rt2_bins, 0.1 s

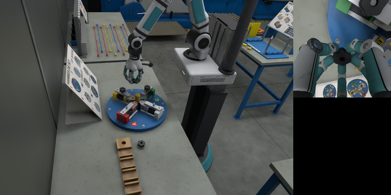R 441 43 117, 0 -1 -100, 92 38 0, 32, tips 0 -24 146, 22 -7 146, 14 20 146, -15 19 147, -22 -7 146. Base. Camera 593 1102 835, -18 -76 -62, -98 16 8

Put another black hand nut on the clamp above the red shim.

0 131 139 130 129 128 164 227 128 128 128 128 128 128 128 128 128 128 128 128 128 128 128 128 128 128
